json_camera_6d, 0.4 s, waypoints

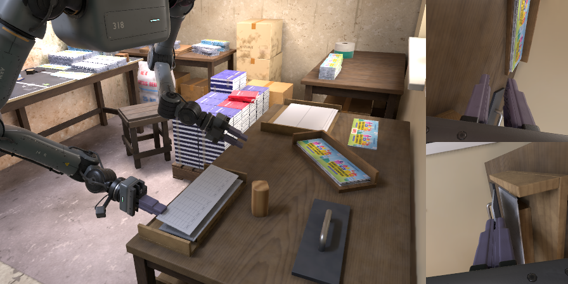R -141 185 913, 88 35 -33, -15 85 50, 1. L 102 -3 1195, 88 47 4, 43 -77 -47, 22. Base. Camera 619, -3 -90 -43
{"right": {"position": [-0.141, 0.185, 0.913], "rotation": [-0.453, 0.393, -0.800, -0.152, 0.850, 0.504], "gripper": 0.001}, "left": {"position": [0.102, -0.003, 1.195], "rotation": [0.189, -0.434, 0.881, 0.432, -0.769, -0.471], "gripper": 0.022}, "base": [0.000, 0.000, 0.000]}

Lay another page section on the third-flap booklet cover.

{"right": {"position": [-0.133, 0.133, 0.897], "rotation": [-0.445, 0.399, -0.802, -0.073, 0.876, 0.476], "gripper": 0.000}, "left": {"position": [0.013, 0.000, 1.203], "rotation": [0.413, -0.411, 0.812, 0.437, -0.694, -0.573], "gripper": 0.022}, "base": [0.000, 0.000, 0.000]}
